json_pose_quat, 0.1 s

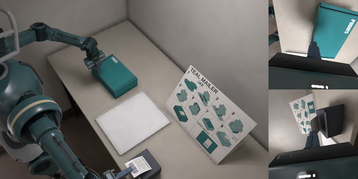R 240 -486 131, 97 -13 -21, -21 2 -98, 0. L 481 56 148, 8 -3 -100, 99 -12 8, 0. Base. Camera 32 -776 1234, 38 44 -81, 75 -67 -2
{"right": {"position": [0.240, -0.486, 0.131], "rotation": [0.412, -0.514, 0.583, -0.475], "gripper": 0.000}, "left": {"position": [0.481, 0.056, 0.148], "rotation": [0.039, 0.748, 0.662, 0.019], "gripper": 0.000}, "base": [0.000, 0.000, 0.000]}

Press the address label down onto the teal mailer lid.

{"right": {"position": [0.253, -0.463, 0.158], "rotation": [0.413, -0.514, 0.582, -0.475]}, "left": {"position": [0.493, 0.052, 0.150], "rotation": [0.051, 0.745, 0.665, 0.025]}}
